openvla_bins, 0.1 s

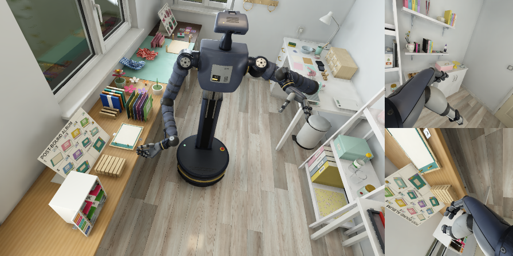R -332 133 1326, -89 -2 -46, -36 64 68, 20, tips 15 29 125, 24 64 125, 6 64 125, -10 40 66, -22 39 59. L 486 -72 1025, -32 94 -11, -87 -25 41, 96, tips 15 12 123, 21 -106 124, 4 -106 125, -13 -107 122, -28 -104 102. Base. Camera 1263, 8 -67 -74

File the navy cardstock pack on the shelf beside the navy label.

126 123 129 124 132 128 54 128 128 128 128 128 128 128 128 128 128 128 128 128 128 128 128 128 128 128 128 128 255 128 128 128 128 128 128 128 128 128 128 128 128 128 128 128 128 128 128
